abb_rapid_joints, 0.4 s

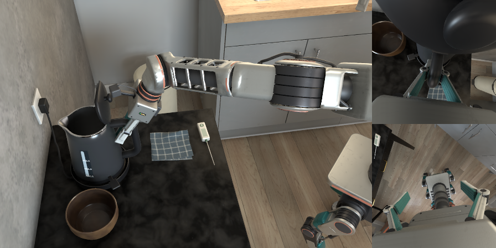R joints 135 11 -85 101 -86 115 -125, 343 10 1183, 0 0 -100, 0 -100 0, 144. L joints -68 136 42 56 111 -58 -110, 757 641 904, 38 34 -86, 66 -75 0, 16. Torso joints 252. Camera 178 1083 1690, 42 -54 -73, -80 -60 -1
T_ROB_R: MoveAbsJ [134.6,10.7,-85.0,100.9,-86.3,114.7,-124.6], vmax, fine, tool0;
T_ROB_R: g_MoveTo 143.9;
T_ROB_L: MoveAbsJ [-68.0,135.8,42.3,55.6,111.0,-58.0,-109.7], vmax, fine, tool0;
T_ROB_L: g_MoveTo 15.5;
Set_torso [251.8];

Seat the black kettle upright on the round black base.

T_ROB_R: MoveAbsJ [134.8,10.6,-84.9,100.7,-86.3,114.8,-124.7], vmax, fine, tool0;
T_ROB_R: g_MoveTo 144.0;
T_ROB_L: MoveAbsJ [-66.2,137.8,36.4,54.4,117.0,-55.3,-112.8], vmax, fine, tool0;
T_ROB_L: g_MoveTo 37.5;
